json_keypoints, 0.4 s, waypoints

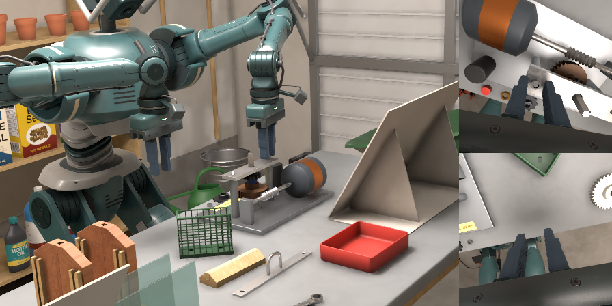R 396 -228 162, 1 0 -100, -1 -100 0, 24. L 467 59 130, 0 0 -100, 17 -99 0, 21. Base. Camera 1488 -1330 625, -61 74 -27, 78 62 -6
{"right": {"points": [395.2, -229.0, 282.0, 396.5, -206.4, 162.1, 396.1, -250.6, 161.9]}, "left": {"points": [466.7, 58.7, 250.2, 470.3, 38.4, 130.2, 463.3, 79.0, 130.2]}, "base": [0.0, 0.0, 0.000]}

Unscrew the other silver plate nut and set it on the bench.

{"right": {"points": [395.2, -228.9, 281.9, 396.5, -206.3, 162.0, 396.1, -250.5, 161.8]}, "left": {"points": [466.6, 58.3, 250.5, 453.0, 43.7, 130.4, 480.9, 74.1, 130.6]}, "base": [-0.1, 0.0, 0.000]}
